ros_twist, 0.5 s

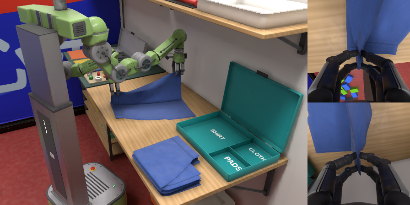R 645 -257 197, 4 6 -100, 51 86 7, 0, tips 19 -9 143, 18 7 143, -18 7 143, -18 -7 143. L 299 -23 102, 2 2 -100, -51 -86 -3, 2, tips 18 10 144, 18 -8 143, -18 -9 143, -18 8 143. Base. Camera -680 -1321 920, 63 61 -48, 69 -72 -1

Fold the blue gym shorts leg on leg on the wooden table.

right_twist: {linear: {x: 0.038, y: 0.071, z: 0.053}, angular: {x: -0.10, y: 0.07, z: 0.02}}
right_gripper: {position: 0.000}
right_thumb: {thumb_x: 0.000, thumb_y: 0.000, thumb_z: 0.000}
right_index: {index_x: 0.000, index_y: 0.000, index_z: 0.000}
right_middle: {middle_x: 0.000, middle_y: 0.000, middle_z: 0.000}
right_ring: {ring_x: 0.000, ring_y: 0.000, ring_z: 0.000}
left_twist: {linear: {x: 0.018, y: 0.034, z: 0.025}, angular: {x: -0.05, y: 0.03, z: 0.02}}
left_gripper: {position: 0.000}
left_thumb: {thumb_x: 0.000, thumb_y: 0.000, thumb_z: 0.000}
left_index: {index_x: 0.000, index_y: 0.000, index_z: 0.000}
left_middle: {middle_x: 0.000, middle_y: 0.000, middle_z: 0.000}
left_ring: {ring_x: 0.000, ring_y: 0.000, ring_z: 0.000}
cmd_vel: {linear: {x: 0.000, y: 0.000}, angular: {z: 0.000}}
